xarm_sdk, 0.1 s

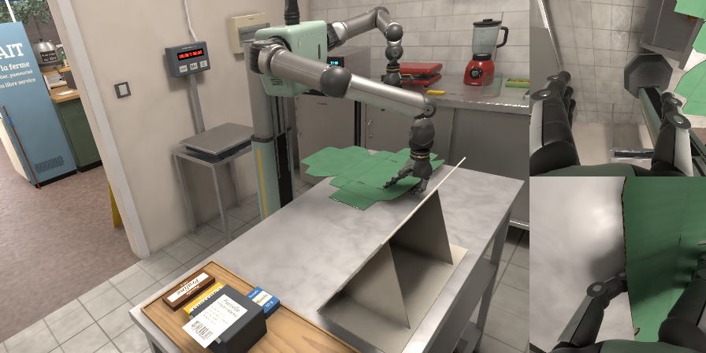R 644 -200 858, -1 0 -100, -96 26 1, 59, tips 0 27 121, 23 103 128, 0 104 127, -23 103 128. L 364 330 1020, -1 0 -100, -12 -99 0, 126, tips 0 76 145, 23 -74 147, 0 -74 147, -23 -74 147. Base. Camera 929 -1329 1516, -58 69 -44, 79 60 -11
right.set_servo_cartesian([643.9, -200.0, 857.6, 179.2, -0.2, -105.3])
right.set_gripper_position(399)
right.move_thumb(0.0, 26.9, 120.7)
right.move_index(23.0, 103.3, 127.7)
right.move_middle(0.0, 103.8, 127.3)
right.move_ring(-23.0, 102.6, 128.3)
left.set_servo_cartesian([364.0, 329.7, 1020.2, 179.9, 0.6, -7.0])
left.set_gripper_position(850)
left.move_thumb(0.0, 75.7, 144.9)
left.move_index(23.0, -74.0, 146.6)
left.move_middle(0.0, -74.0, 146.6)
left.move_ring(-23.0, -74.0, 146.6)
base.move(0.0, 0.0, 0.0)

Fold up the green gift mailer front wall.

right.set_servo_cartesian([639.6, -215.4, 855.6, 180.6, 0.0, -108.8])
right.set_gripper_position(299)
right.move_thumb(0.0, 30.3, 115.8)
right.move_index(23.0, 101.4, 129.4)
right.move_middle(0.0, 102.1, 128.9)
right.move_ring(-23.0, 100.6, 130.4)
left.set_servo_cartesian([363.9, 329.1, 1020.4, 180.0, 0.6, -7.0])
base.move(0.0, 0.1, 0.0)
